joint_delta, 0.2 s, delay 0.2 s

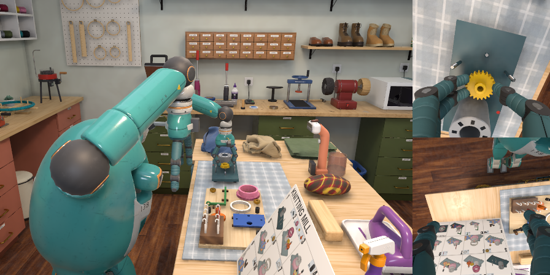R joints 119 88 -58 117 130 -112 -23, 307 -257 1218, 0 0 -100, 0 100 0, 126, tips 0 -75 146, 12 74 147, -12 74 147. L joints 77 104 -75 107 -77 74 -147, 391 466 950, 1 -3 -100, -97 -23 -1, 34, tips 0 25 145, 12 -26 147, -12 -25 146. Torso joints 468. Base. Camera 435 -989 1540, -9 95 -30, 100 9 1

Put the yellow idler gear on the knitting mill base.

L489495495500493485502486t500489497i500513497m500507498 B500500500
